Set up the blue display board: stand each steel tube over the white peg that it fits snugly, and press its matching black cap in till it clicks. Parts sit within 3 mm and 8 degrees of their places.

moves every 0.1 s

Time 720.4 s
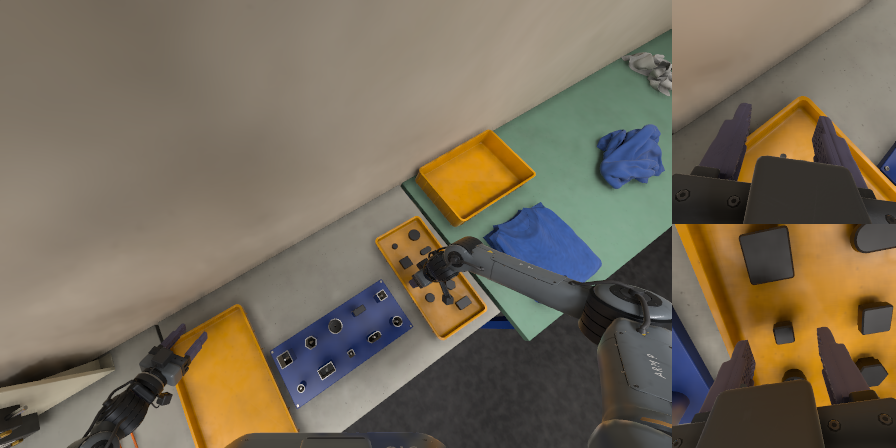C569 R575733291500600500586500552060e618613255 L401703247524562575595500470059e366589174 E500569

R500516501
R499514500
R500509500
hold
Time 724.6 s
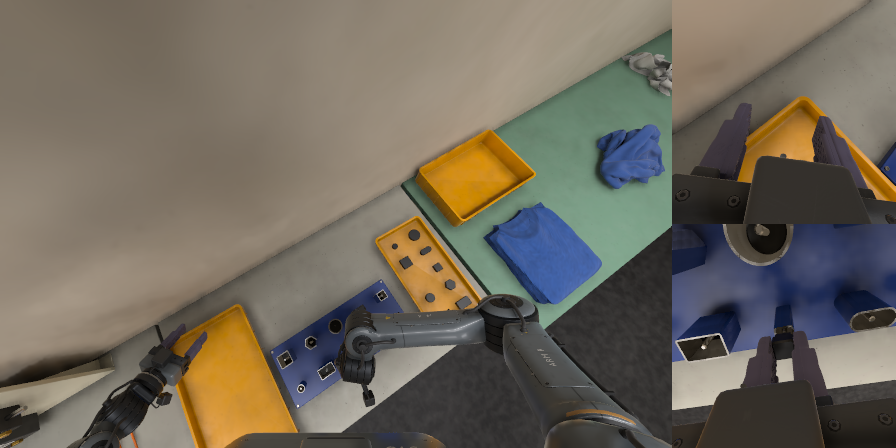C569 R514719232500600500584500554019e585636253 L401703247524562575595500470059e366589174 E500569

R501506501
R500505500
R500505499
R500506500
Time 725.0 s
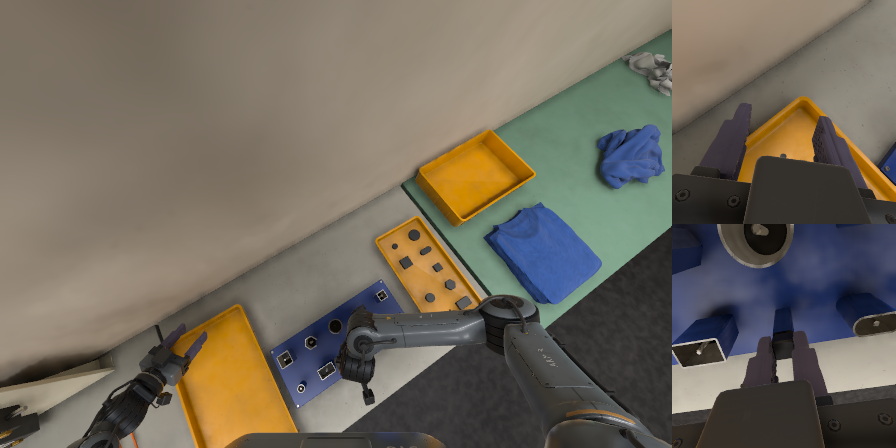C569 R514721232500600500584500554019e585636253 L401703247524562575595500470059e366589174 E500569

R500507500
R500508500
R500507500
R500507501
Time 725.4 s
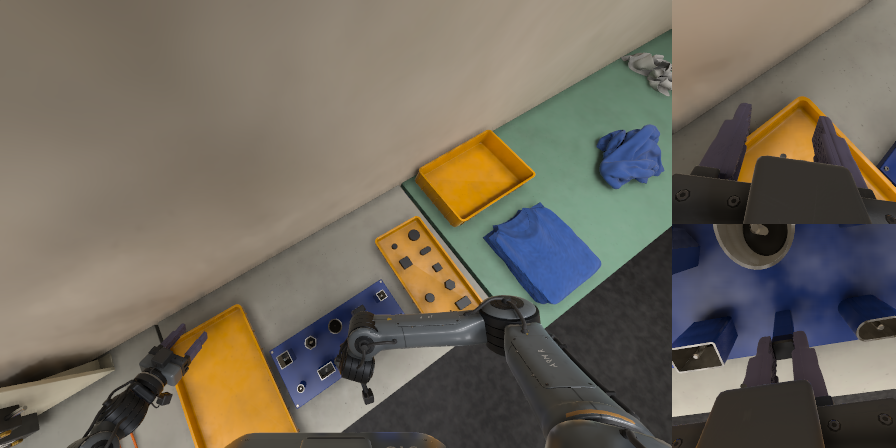C569 R514723232500600500584500554019e586636253 L402703247524562575595500470059e366589174 E500569

hold
hold
R500502501
R500498501
R500497501
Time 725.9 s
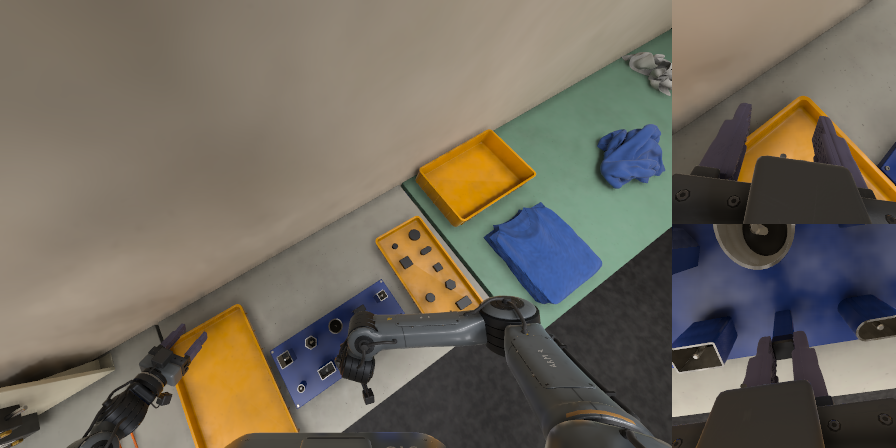C569 R514723232500600500584500554019e586636252 L401702247524562575595500470059e366589174 E500569

hold
hold
R500499501
R500501501500500500516
hold
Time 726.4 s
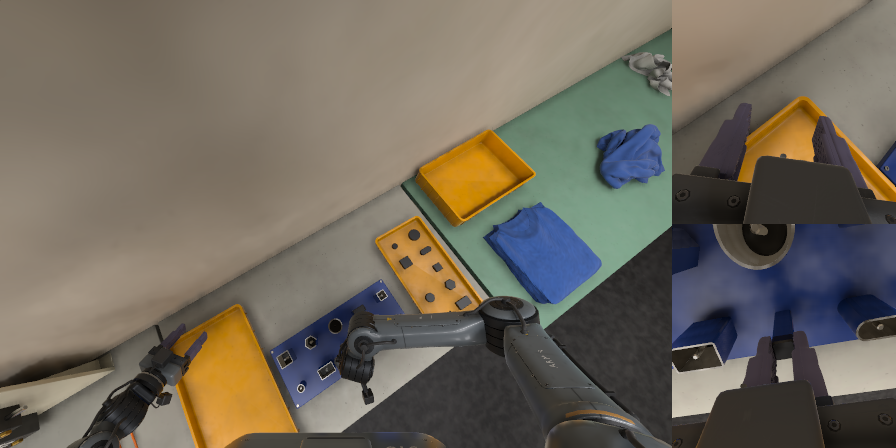C569 R514723232500600500584500554019e586636252 L402703247524562575595500470059e366589174 E500569

hold
hold
hold
hold
hold
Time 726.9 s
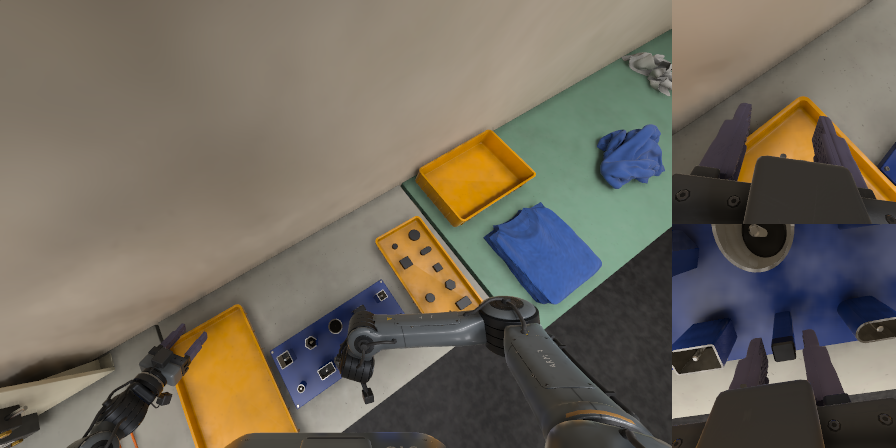C569 R514723232500600500584500554035e586636252 L401703247524562575595500470059e366589174 E500569

hold
R500495499
R501489500
R502486502e501497504
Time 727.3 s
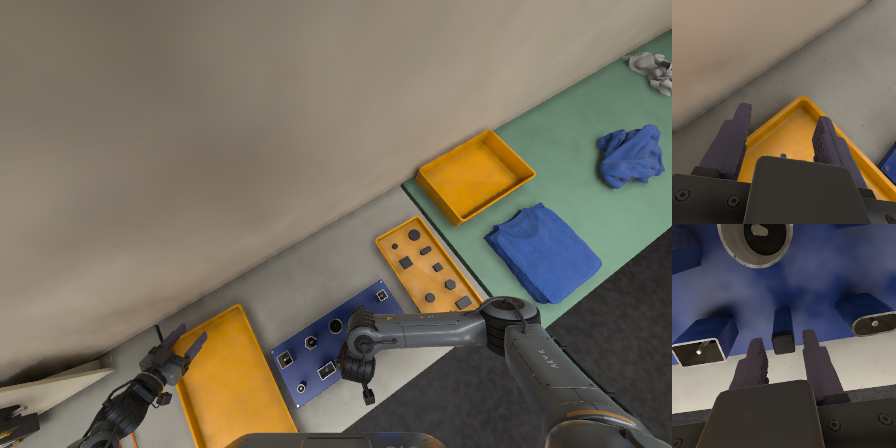C569 R514720232500600500584500554035e586636252 L401703247524562575595500470059e366589174 E500569

R506487504
R514492508
R523497513500501500529
R533500520
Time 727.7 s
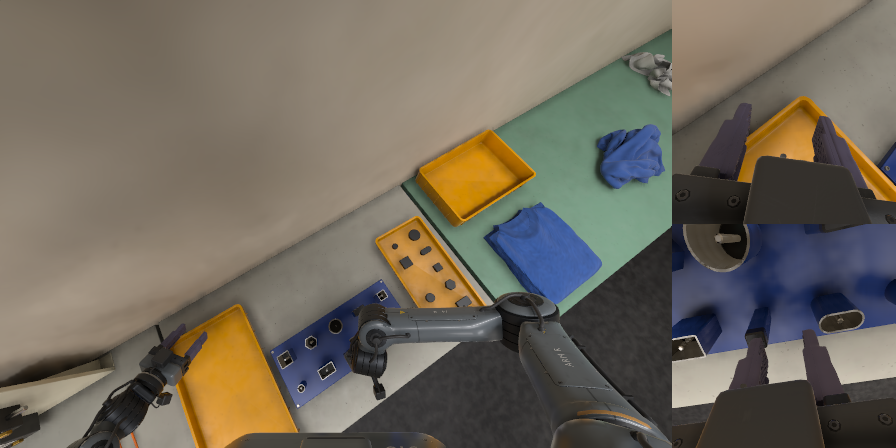C569 R522717237500600500585500553035e592633254 L401703247524562575595500470059e366589174 E500569

R540501524
R544500526
R545500527e541471499
R545500527
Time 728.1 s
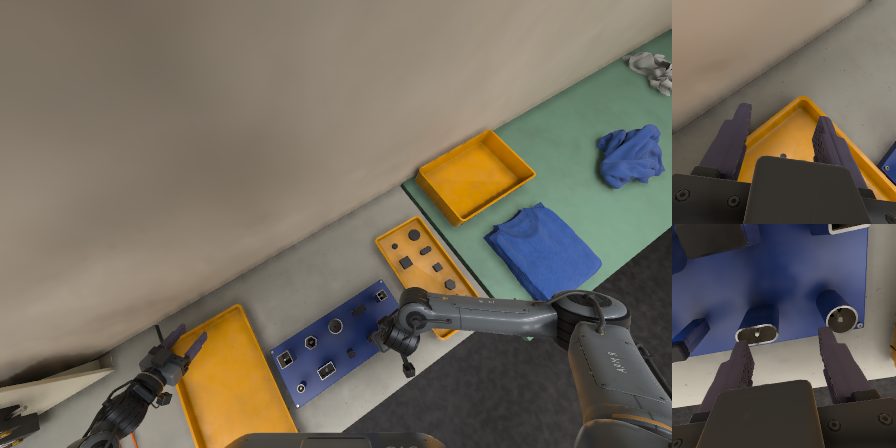C569 R541717249500600500585500553064e611622254 L401703247524562575595500470059e366589174 E500569

R545500528
R545500527
R545500527
R545501528500501500500
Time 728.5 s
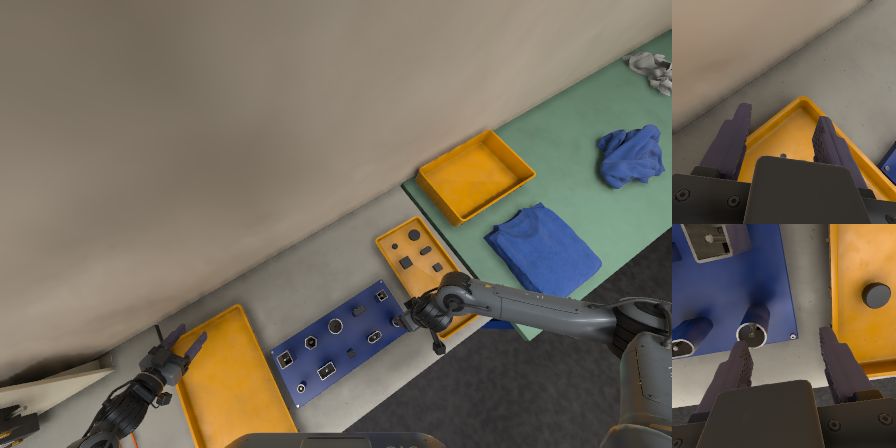C569 R561717261500600500585500553064e625610249 L401702247524562575595500470059e366589174 E500569

R545502527
R543507526e513483494
R539513523
R531521519
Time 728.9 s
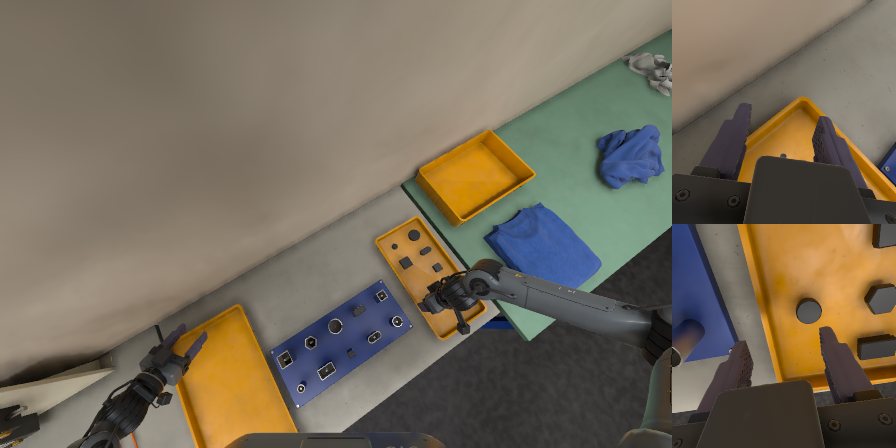C569 R580722272500600500585500552064e631603246 L402703248524562575595500470059e366589174 E500569

R522526513
R511522507
R505514502
R502507500
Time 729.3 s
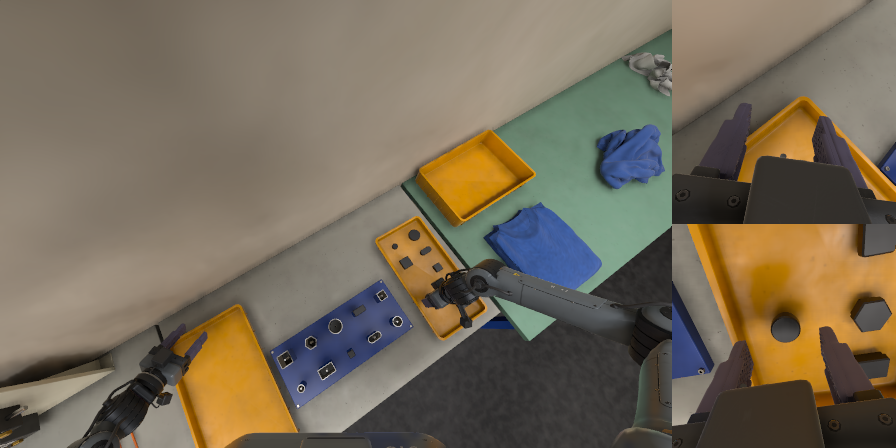C569 R584730275500600500585500552064e629607246 L401703247524562575595500470059e366589174 E500569

hold
hold
hold
R500506501500501500482
R500512502
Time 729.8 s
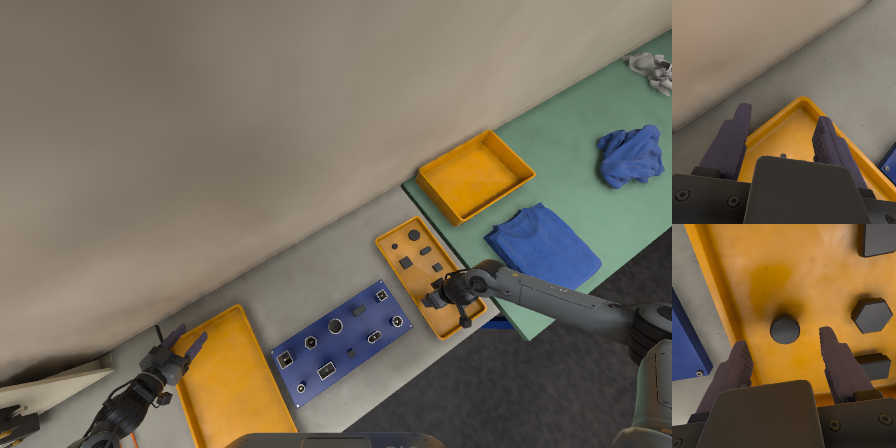C569 R584731275500600500586500552064e628607246 L402703247524562575595500470059e366589174 E500569

R500516501
R500516500
R500513500
R500508500
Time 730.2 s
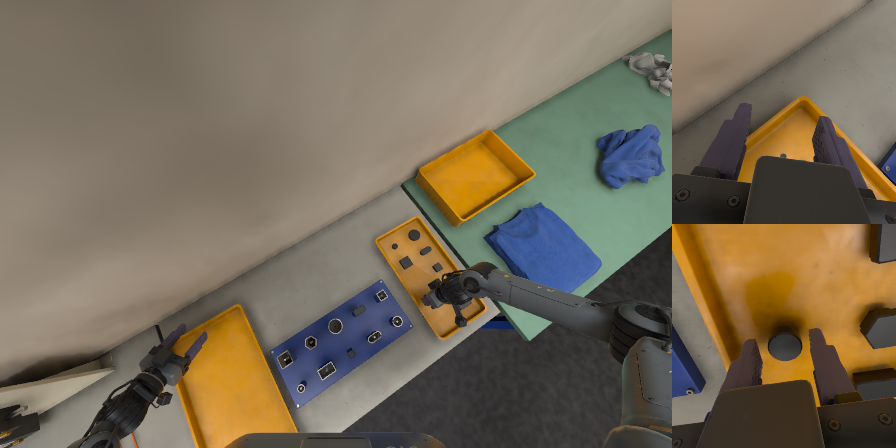C569 R584738276500600500586500552046e625611247 L401703247524562575595500470059e366589174 E500569

R500504500
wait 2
R500500500500500500460
R500500500500500500460
R500500500500500500460
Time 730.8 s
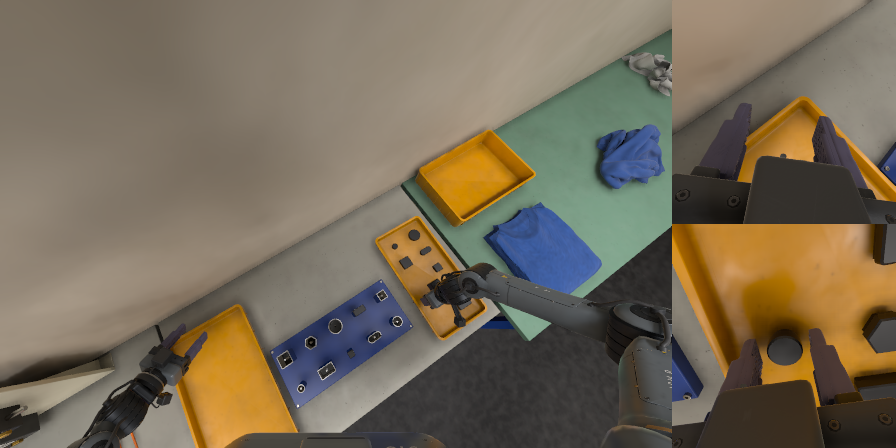C569 R584739276500600500586500552046e625612247 L401703247524562575595500470059e366589174 E500569

hold
R500500500500500500461
hold
hold
hold
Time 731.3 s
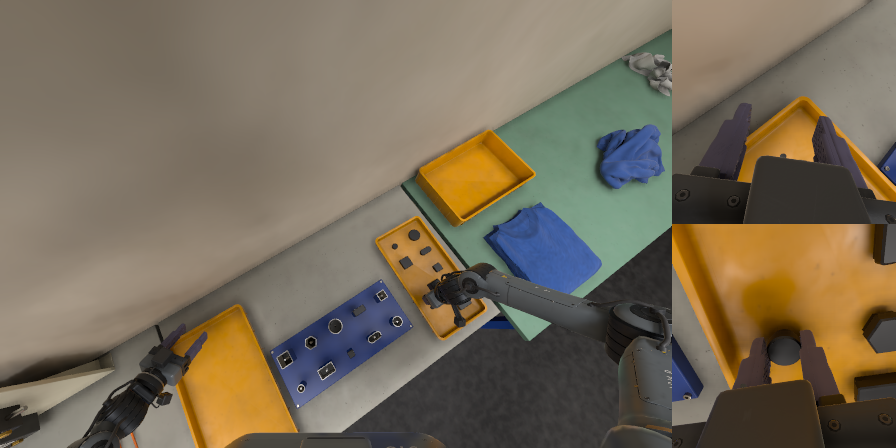C569 R584739276500600500586500552030e625612247 L401703247524562575595500470059e366589174 E500569

R500493500
R500485500e507490501
R497474498e511485500
R490464494e513482497
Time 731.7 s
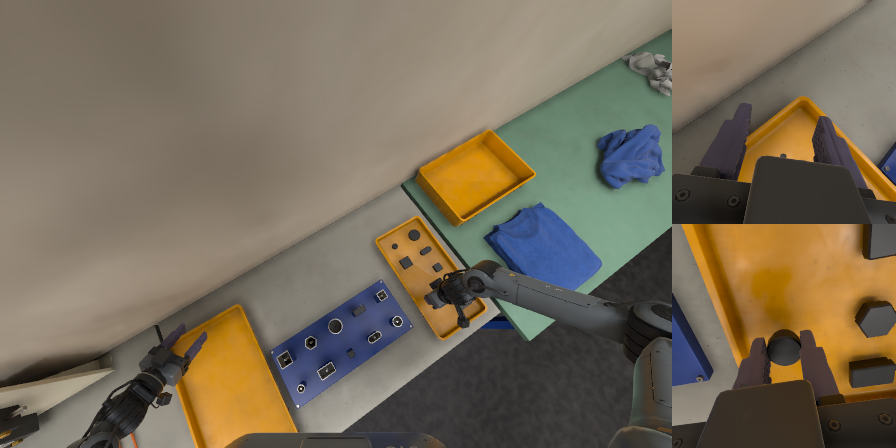C569 R583730275500600500586500552030e628608247 L401702247524562575595500470059e366589174 E500569

R481460488
R471462484
R462472479
R457484475500499500500
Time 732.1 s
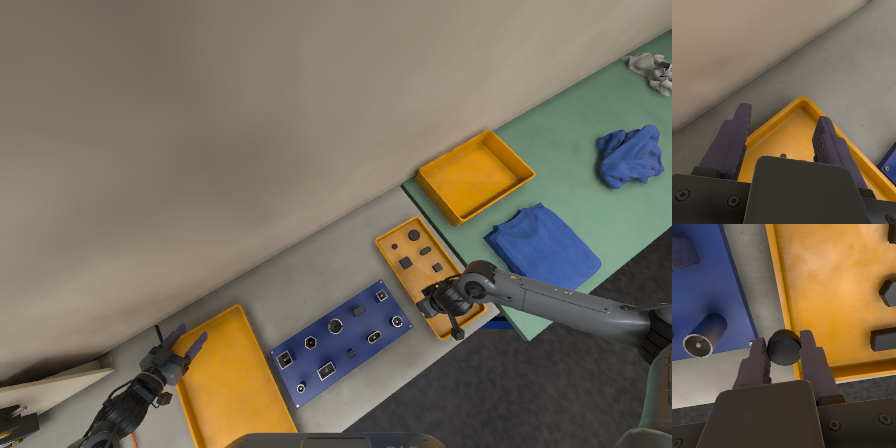C569 R569716267500600500586500552030e630604246 L402703248524562575595500470059e366589174 E500569

R456493474
R459498476e479519514
R467502481499499500500
R477505487
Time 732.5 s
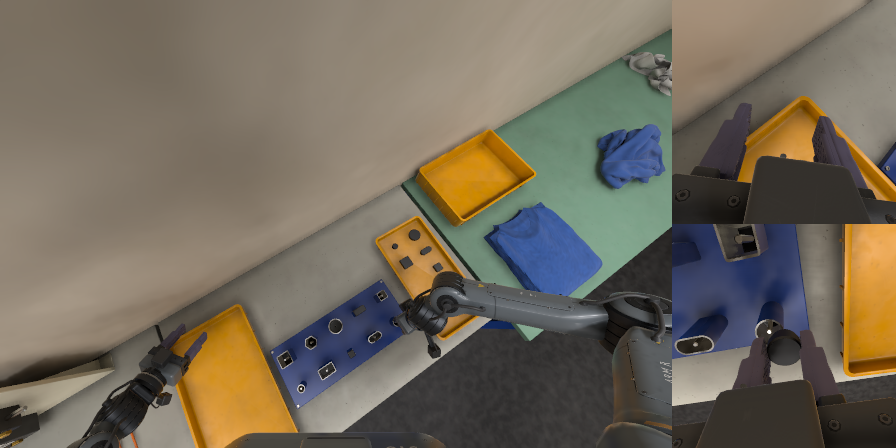C569 R553715257500600500585500553030e623611251 L401702247524562575595500470059e366589174 E500569

R487506492
R495505496
R499503499
hold
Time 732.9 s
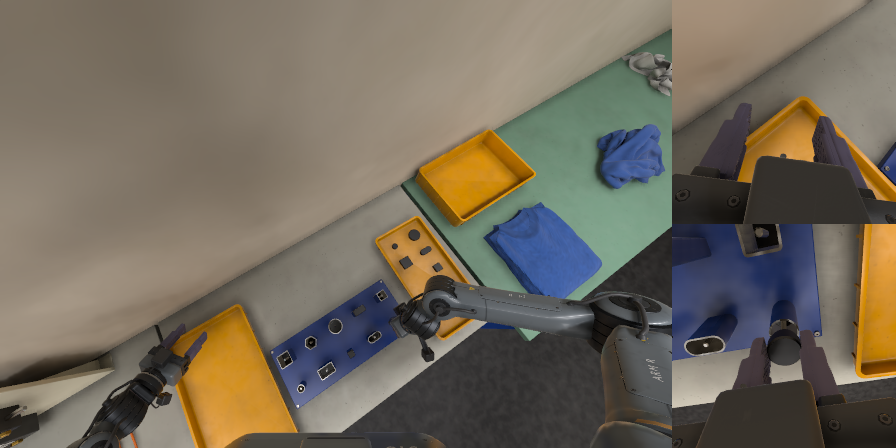C569 R551717256500600500585500553030e620614252 L401702247524562575595500470059e366589174 E500569

hold
R500504500
R500507501
R499507500501499500500
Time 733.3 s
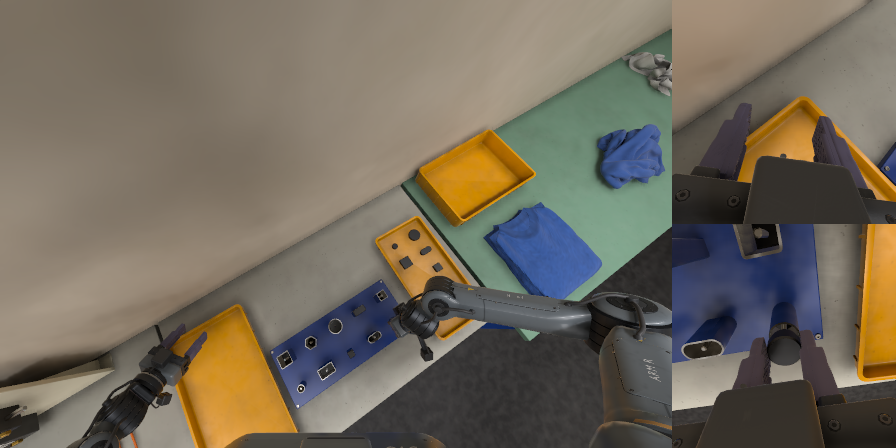C569 R551719256500600500585500553030e619615252 L401702247524562575595500470059e366589174 E500569

R499506500
R500505500
R501505500
R500506500
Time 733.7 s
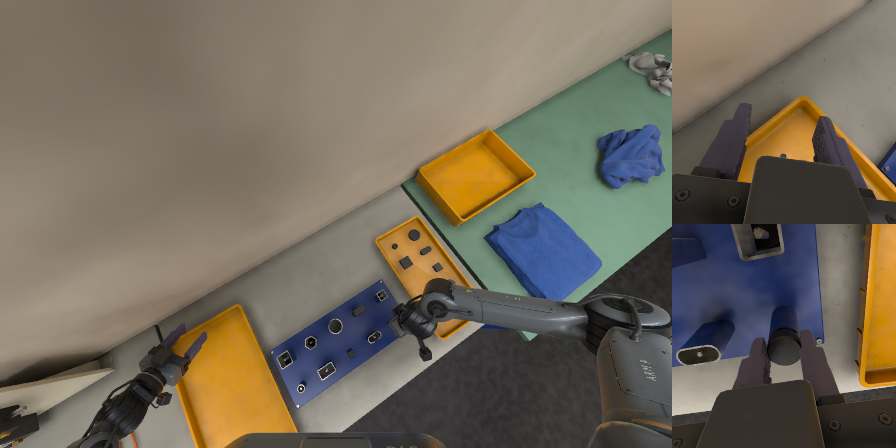C569 R551721256500600501584500554030e619616251 L401702247524562575595500470059e366589174 E500569

R500507500
R500508500
R500507500
R500507501
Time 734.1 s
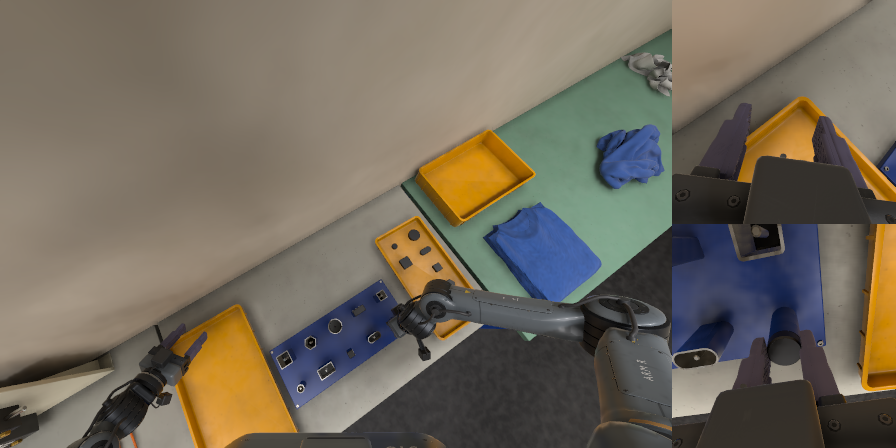C569 R551723256500600500584500554030e618617251 L402703247524562575595500470059e366589174 E500569

hold
hold
R500502501
R500498501
R500497501
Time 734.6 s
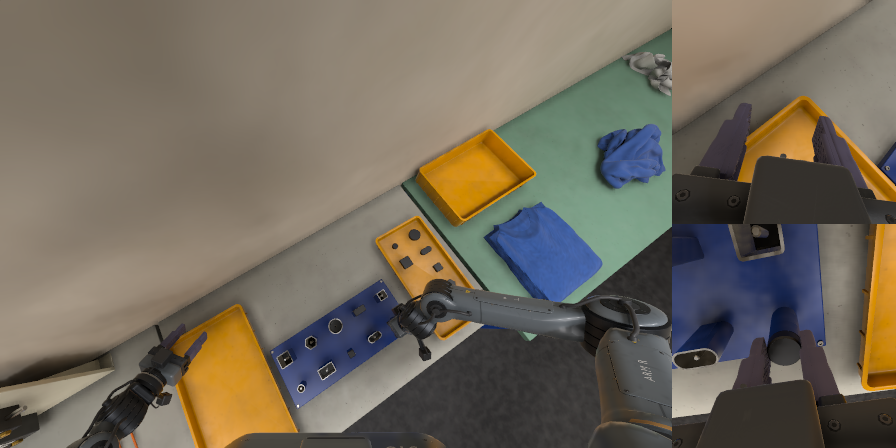C569 R551723256500600500584500554030e619616251 L401702247524562575595500470059e366589174 E500569

hold
hold
R500499501
R500501501500500500516
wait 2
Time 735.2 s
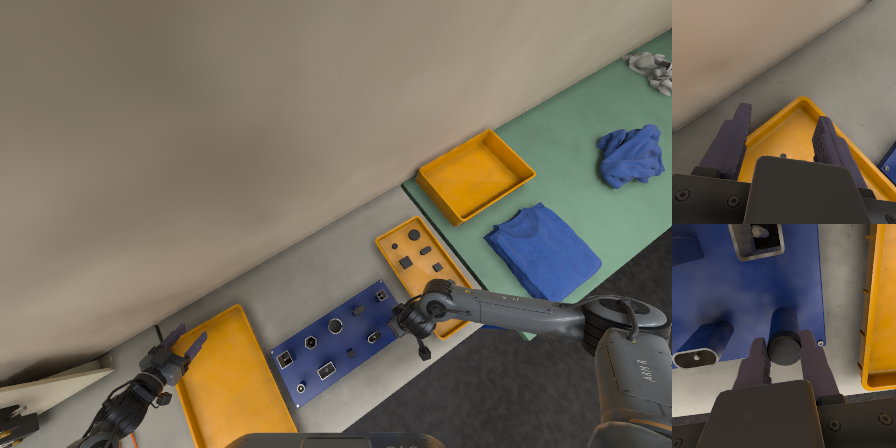C569 R551723256500600500584500554030e618617251 L401702247524562575595500470059e366589174 E500569

hold
hold
hold
hold
hold
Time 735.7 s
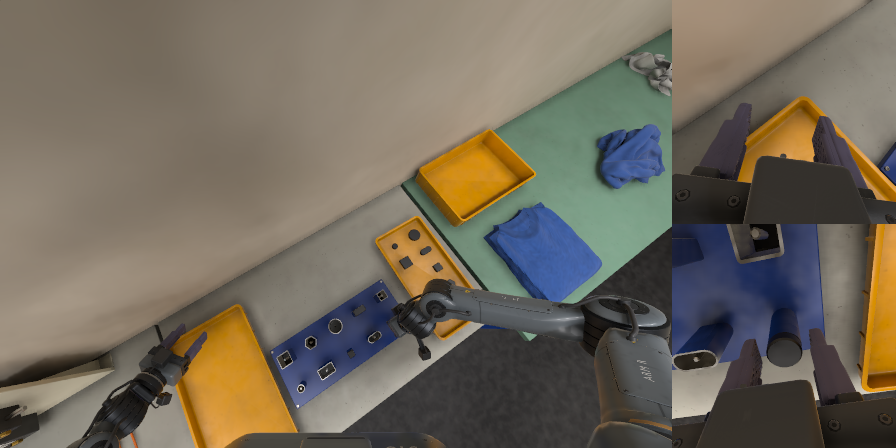C569 R551723256500600500584500554046e618617251 L401702247524562575595500470059e366589174 E500569

R500495501
R501489503
R503486510e502491507
R506487518500501499500
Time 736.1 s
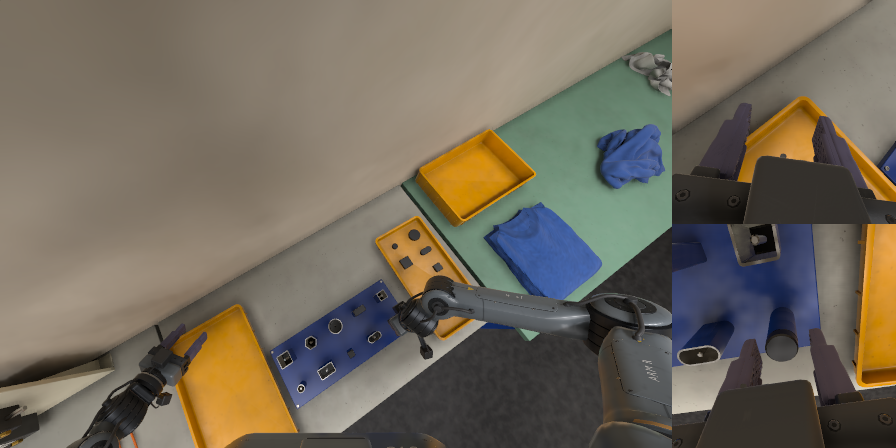C569 R552719258500600500584500554046e619614252 L401702247524562575595500470059e366589174 E500569

R509491529
R511497537500500500518
R513500544
R514500549500501500500
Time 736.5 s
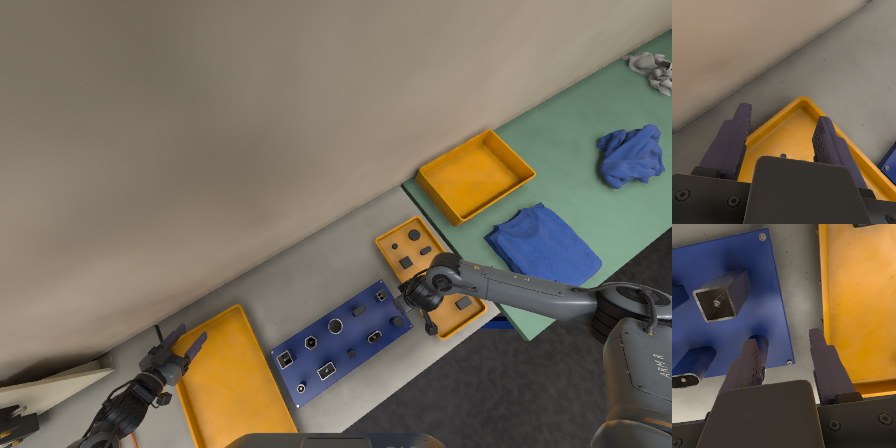C569 R556717274500600500585500553047e619611256 L401702247524562575595500470059e366589174 E500569

R515500550e493491515
R515501550
R514506547
R512514540
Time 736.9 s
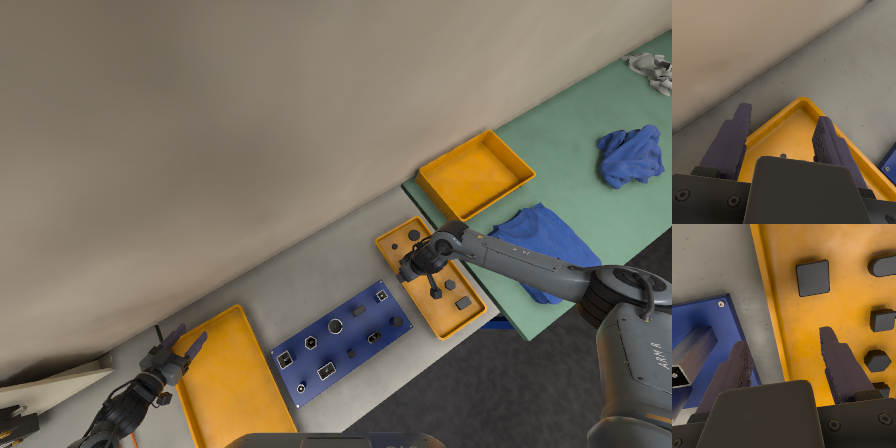C569 R563718295500600500585500552064e615609262 L402703248524562575595500470059e366589174 E500569

R509522530
R507526521500501500500
R504522511
R502514505
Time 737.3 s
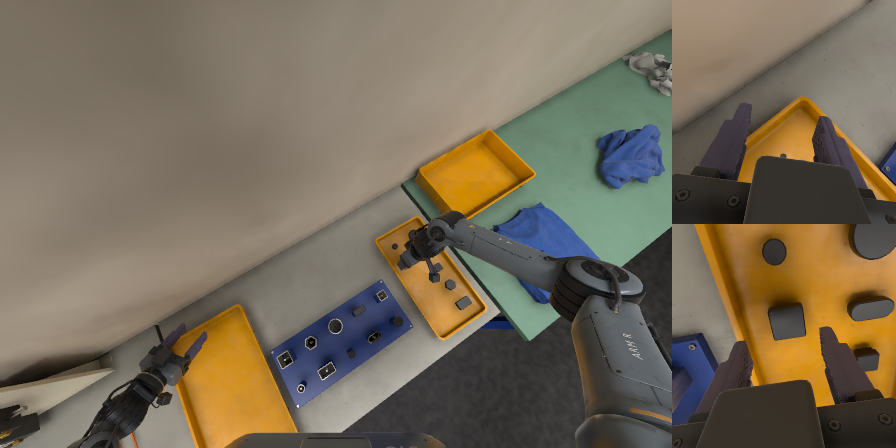C569 R565728305500600499586500552064e608613265 L401703247524562575595500470059e366589174 E500569

R501506502
R500502500
hold
hold
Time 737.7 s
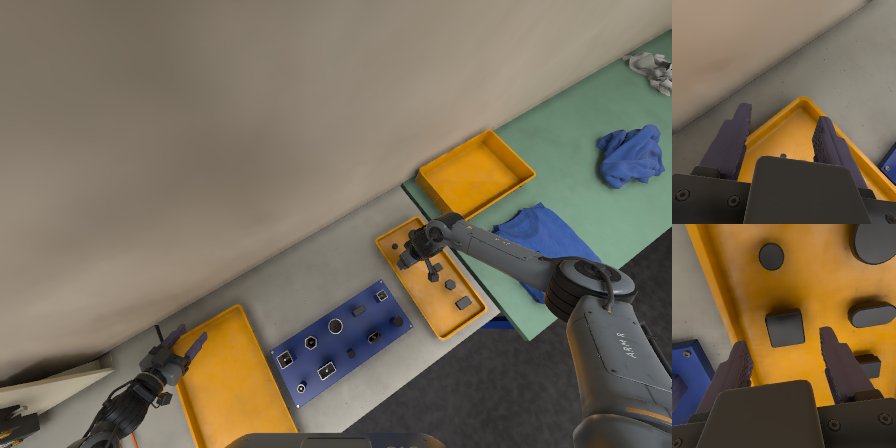C569 R566730306500600500586500552064e607614265 L401703247524562575595500470059e366589174 E500569

R501506501500500500488
R501513501500501500500
R500516500
R500516500
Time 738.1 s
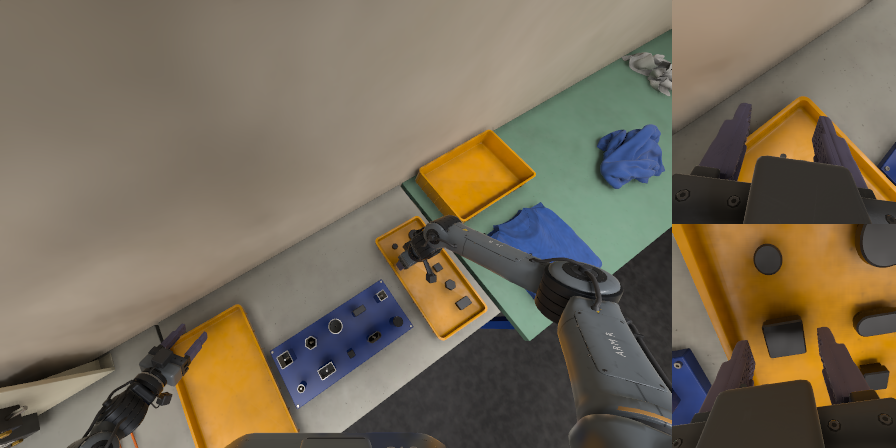C569 R566736306500600500586500551053e604616265 L401703247524562575595500470059e366589174 E500569

R500513501
R501509500
hold
R500501500
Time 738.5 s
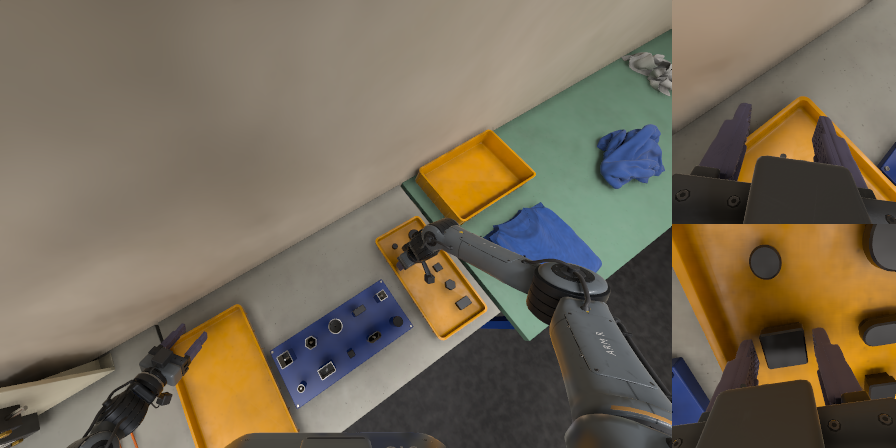C569 R566739306500600500586500551052e601618265 L401703247524562575595500470059e366589174 E500569

R500500501500500500460
R500500500500500500460
R500500500500500500460
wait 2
R500500500500500500460
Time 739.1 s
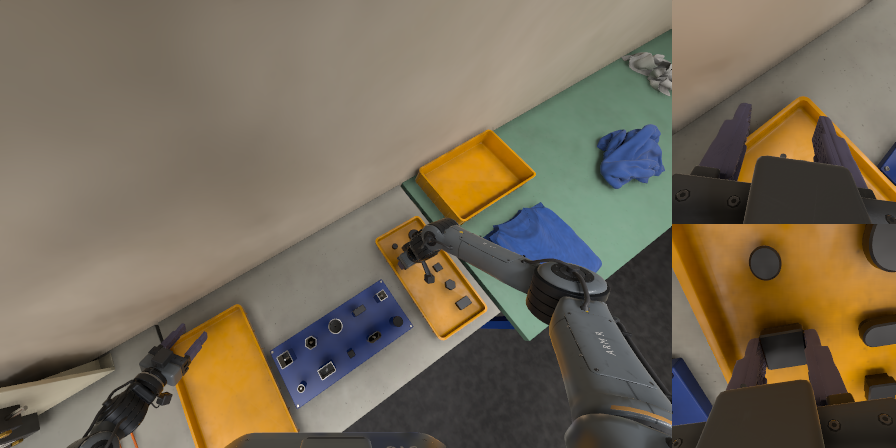C569 R566739306500600500586500551037e601618265 L401703247524562575595500470059e366589174 E500569

R500500500500500500490
R500500500500500500490
R500500500500500500490
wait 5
Re501507493
Re502513486
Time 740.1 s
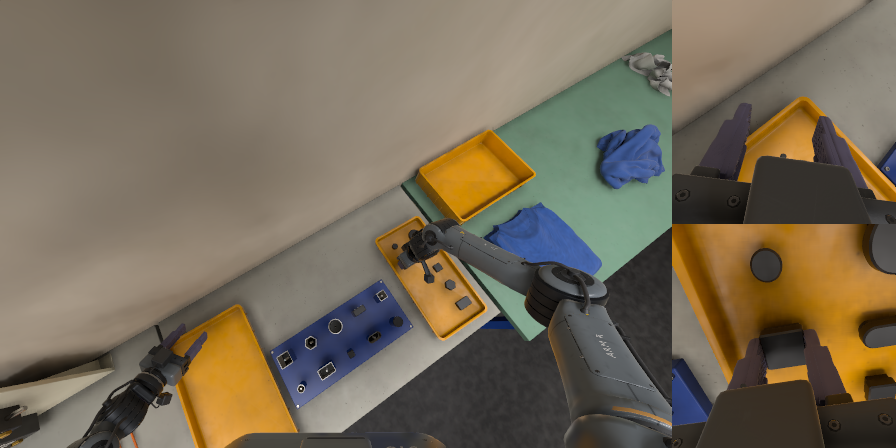C569 R566739306500600500586500551037e601620264 L401703248524562575595500470059e366589174 E500569

R500500499e502515483
Re500515484
Re499514484
Re497514484
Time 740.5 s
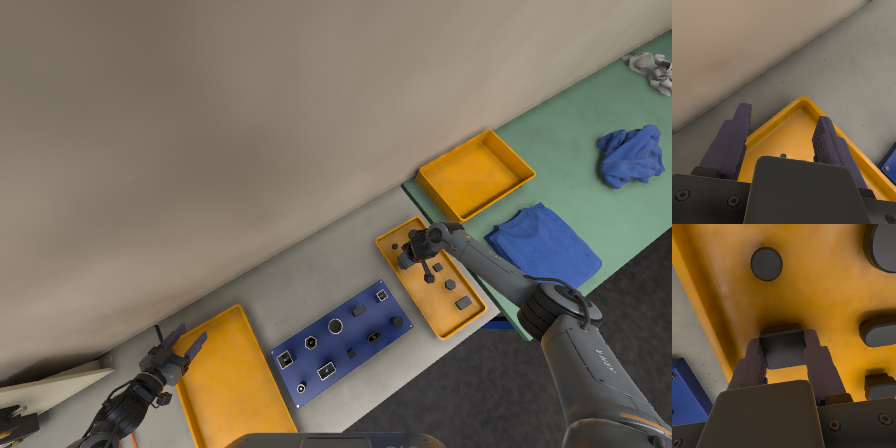C569 R566739306500600500586500551037e602626257 L401702247524562575595500470059e366589174 E500569

Re496514483
Re496514483
Re495514484
Re493514483
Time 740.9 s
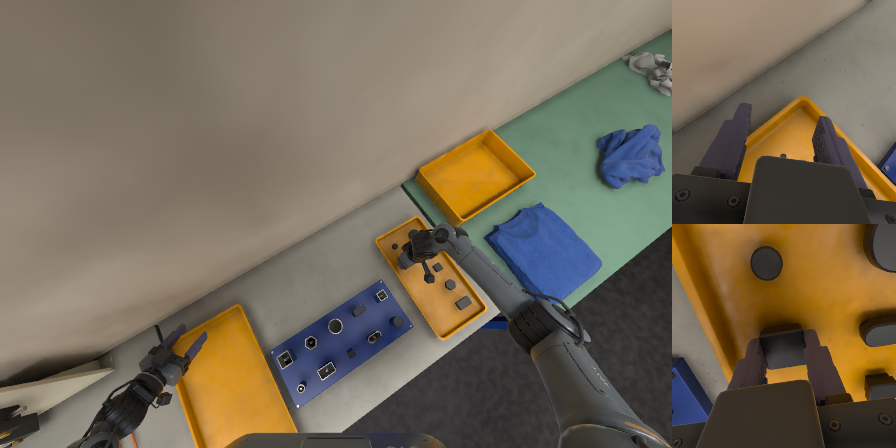C569 R566739306500600500586500551037e599632250 L401702247524562575595500470059e366589174 E500569

Re492513483
Re491513483
Re490513483
Re489512484
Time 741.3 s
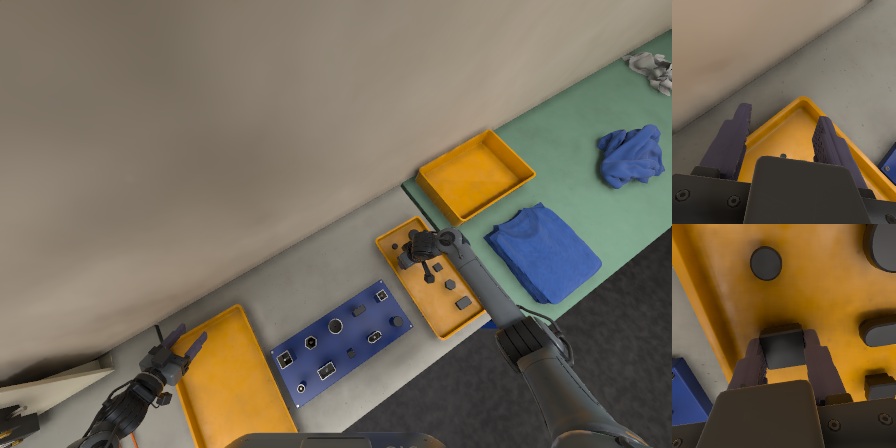C569 R566739306500600499586500551037e595638242 L401703247524562575595500470059e366589174 E500569

Re488512484
R500500501501500499500e487511484
Re486511484
Re485510484
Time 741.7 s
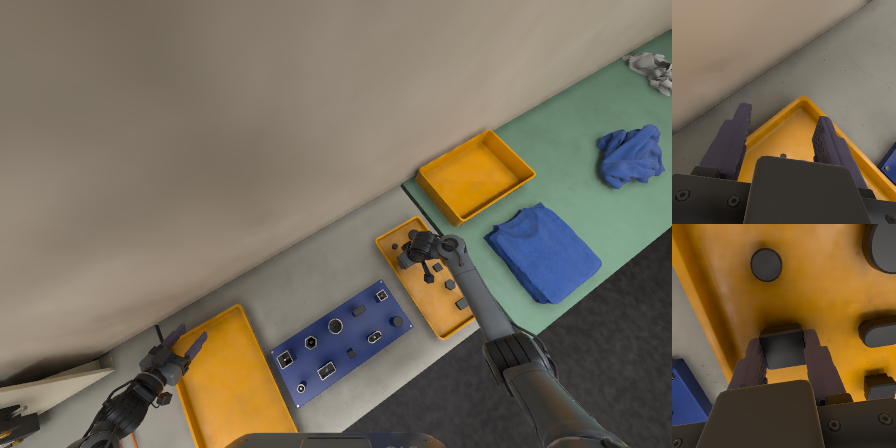C569 R566739307500600500586500551037e589643236 L401703247524562575595500470059e366589174 E500569

Re485510485
Re485509486
Re484508487
Re484506488
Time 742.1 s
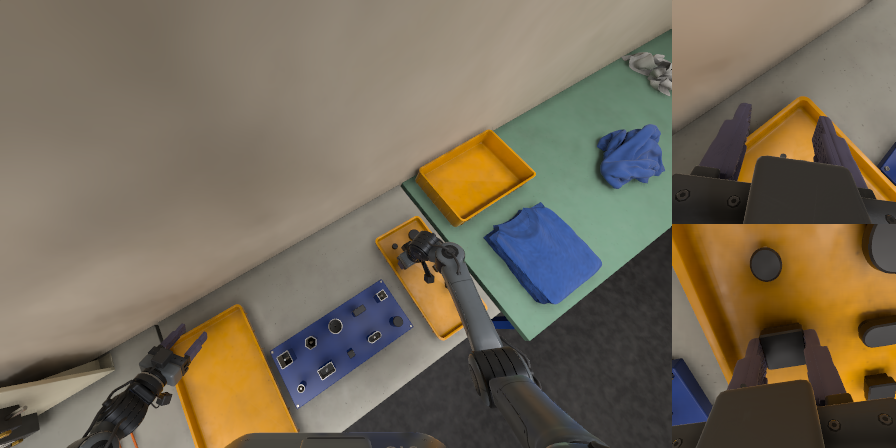C569 R566739306500600500586500551037e582647229 L401702247524562575595500470059e366589174 E500569

R500500500e484506489
Re484505490
Re485504491
R500497500e488503492
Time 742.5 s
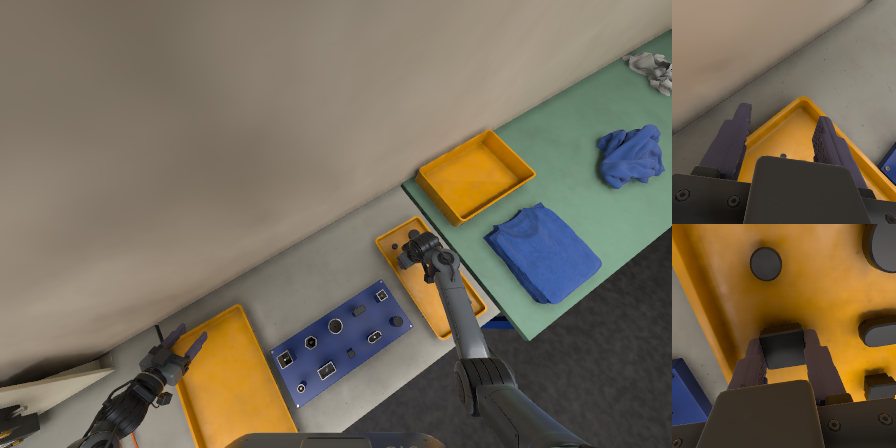C569 R566739306500600500586500551037e575650225 L401703247524562575595500470059e366589174 E500569

R500491500e493503493
R499481499
R496469498
R492461494
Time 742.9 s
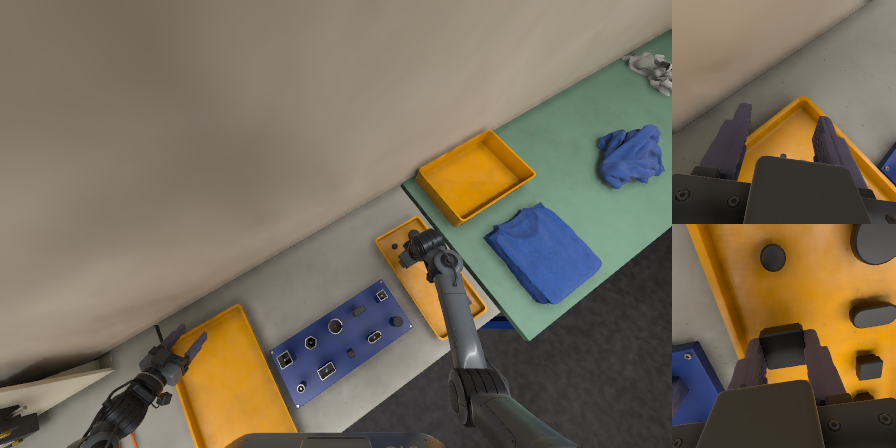C569 R565728306501600501586499551037e572651220 L401703247524562575595500470059e366589174 E500569

R487458490
R481459485
R475464481499499500500
R469473476
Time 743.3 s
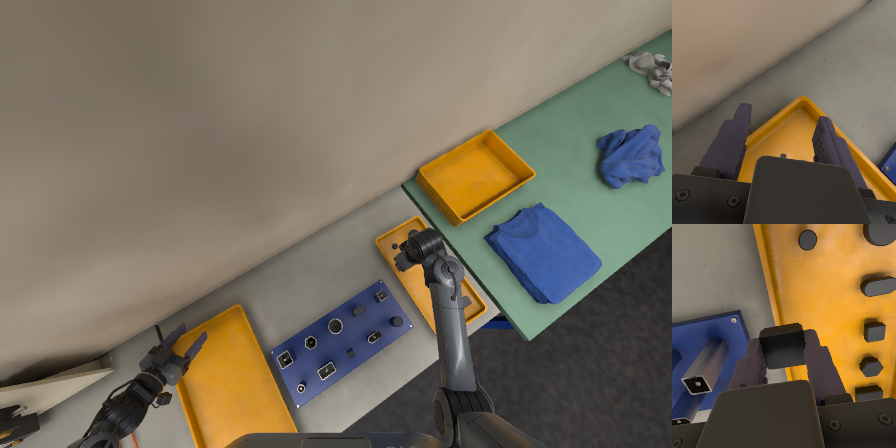C569 R557712300501600501586499552037e564652211 L401703247524562575595500470059e366589174 E500569

R463485472
R460495470
R458499469
R458500468
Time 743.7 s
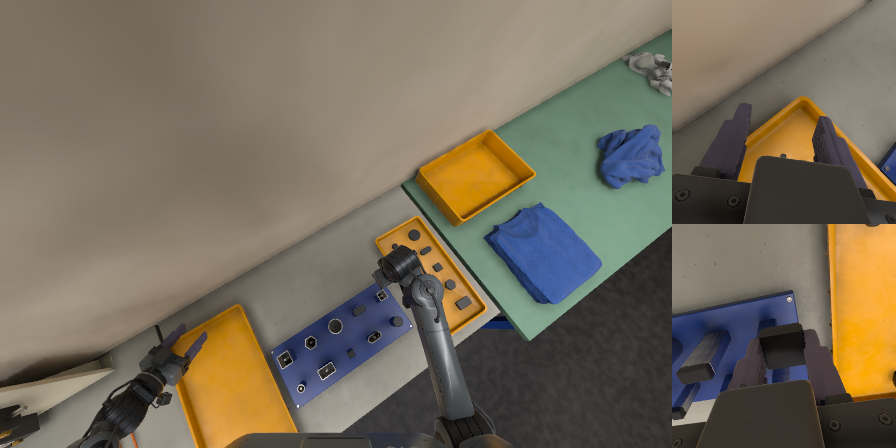C569 R538708285501600500585499552037e563652200 L401703247524562575595500470059e366589174 E500569

R458501468
R458501468
R458500468
R458500469
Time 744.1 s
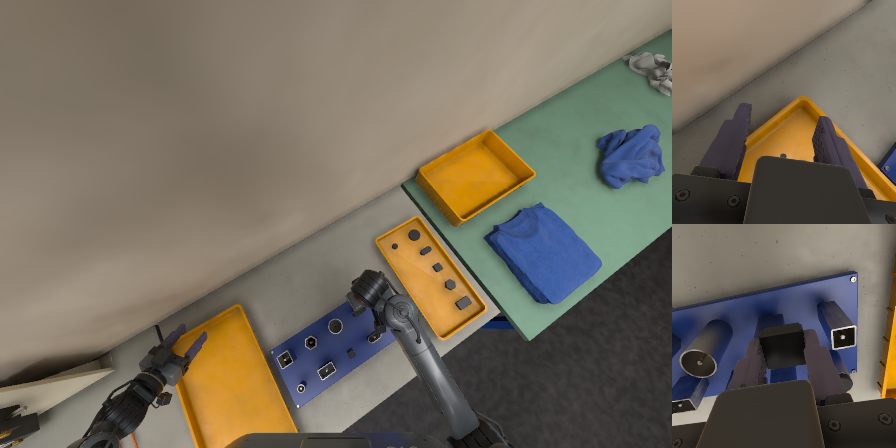C569 R522708272501600500586499552037e569651196 L401703247524562575595500470059e366589174 E500569

R458501469
R458501469500499501500
R458500468
R458500468
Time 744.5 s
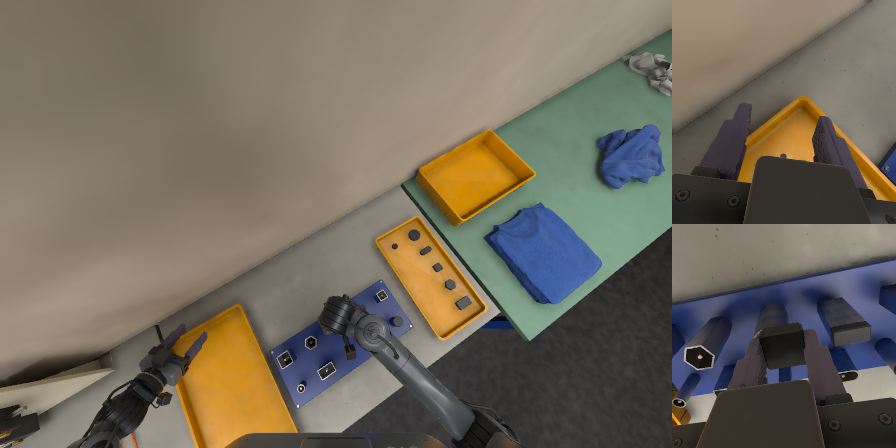C569 R501709256501600501585499552037e572651200 L401703247524562575595500470059e366589174 E500569

R458500469
R457500469
R457500468
R459500469
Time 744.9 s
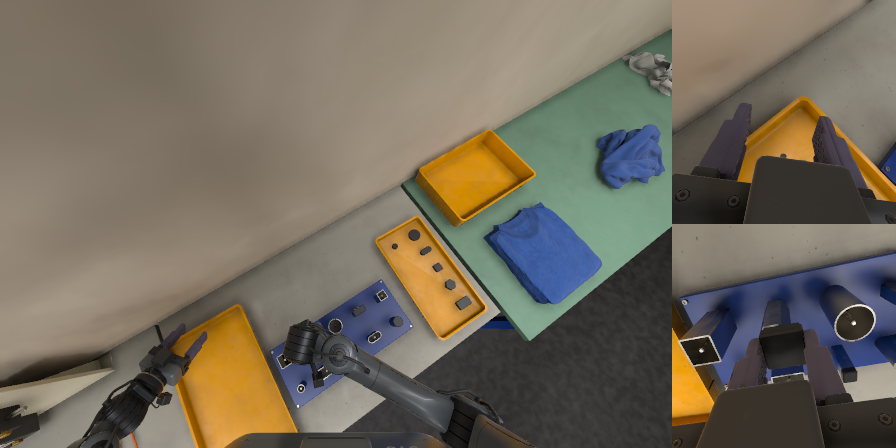C569 R482709241501600501585499553037e567652206 L401703247524562575595500470059e366589174 E500569

R463500472
R467500475
R472499479
R478501483499499500500
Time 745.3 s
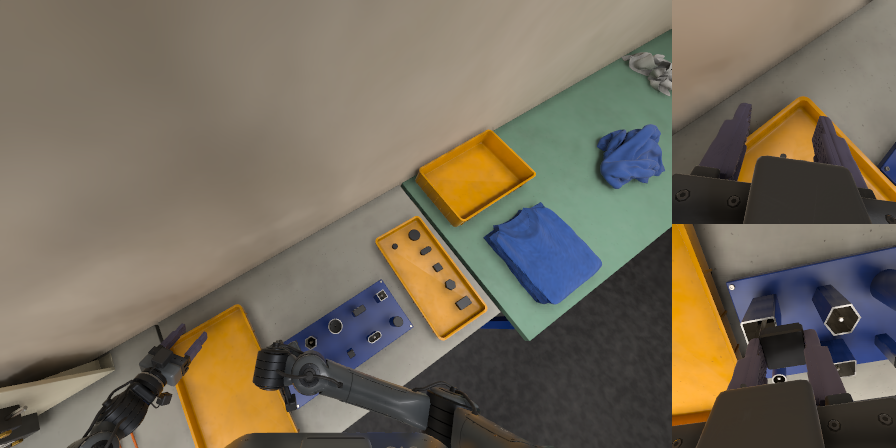C569 R468709231500600500585499553037e557652210 L401702247524562575595500470059e366589174 E500569

R484504488
R489505492
R495505496
R498504498
